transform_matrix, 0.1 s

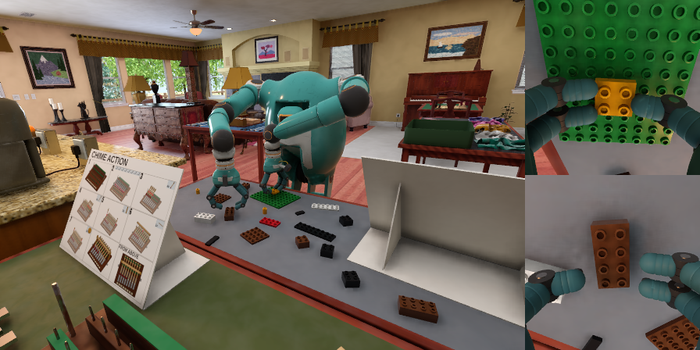R 575 -21 33, 0 0 -100, -55 84 0, 42, tips 0 -30 130, 12 29 131, -12 29 131. L 358 36 22, -2 -1 -100, 96 -28 -2, 25, tips 0 23 129, 12 -19 130, -12 -19 130. Base. Camera 1206 507 436, -80 -49 -33, -51 86 -4
right matrix: -0.836 -0.549 -0.003 0.575 -0.549 0.836 0.003 -0.021 0.000 0.004 -1.000 0.033; gripper: 0.042; thumb: 0.000 -0.030 0.130; index: 0.012 0.029 0.131; middle: -0.012 0.029 0.131
left matrix: 0.278 0.960 -0.019 0.358 0.960 -0.278 -0.009 0.036 -0.014 -0.015 -1.000 0.022; gripper: 0.025; thumb: 0.000 0.023 0.129; index: 0.012 -0.019 0.130; middle: -0.012 -0.019 0.130
base: 0.000 0.000 0.000

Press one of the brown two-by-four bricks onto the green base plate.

right matrix: -0.836 -0.549 -0.003 0.576 -0.549 0.836 0.004 -0.021 0.000 0.005 -1.000 0.033; thumb: 0.000 -0.029 0.130
left matrix: 0.275 0.961 -0.018 0.358 0.961 -0.275 -0.011 0.036 -0.016 -0.015 -1.000 0.022; gripper: 0.011; thumb: 0.000 0.013 0.124; index: 0.012 -0.011 0.127; middle: -0.012 -0.012 0.128
